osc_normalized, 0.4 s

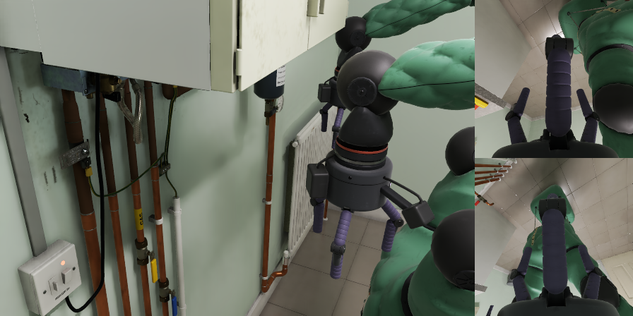R 315 -181 1016, 0 0 -100, 0 -100 0, 102. L 196 281 1047, 0 0 -100, 0 -100 0, 102. Camera 116 807 1439, 39 -81 -44, -90 -44 1

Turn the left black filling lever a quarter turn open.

[0.000, 0.000, 0.000, 0.000, 0.000, 0.000, -1.00, 0.037, -0.021, -0.017, -0.025, -0.042, 0.028, -1.00]
